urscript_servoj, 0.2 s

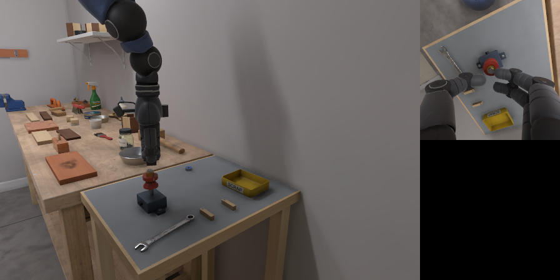R joints 148 -1 134 125 26 29 123, 538 -542 138, -1 0 -100, 87 49 -1, 14, tips 0 -19 159, 15 17 160, -15 17 160. Torso joints 612. Base. Camera -61 -886 405, 92 27 -29, 29 -96 1
servoj([2.5866, -0.0208, 2.3405, 2.1895, 0.4579, 0.5118, 2.1464])
rq_move(232)
set_thumb([0.000, -0.019, 0.159])
set_index([0.015, 0.017, 0.160])
set_middle([-0.015, 0.017, 0.160])
set_torso([0.612])
set_base([0.000, 0.000, 0.0000])

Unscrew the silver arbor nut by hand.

servoj([2.5514, -0.0289, 2.3173, 2.1903, 0.5052, 0.4887, 2.1959])
set_index([0.015, 0.018, 0.161])
set_middle([-0.015, 0.018, 0.161])
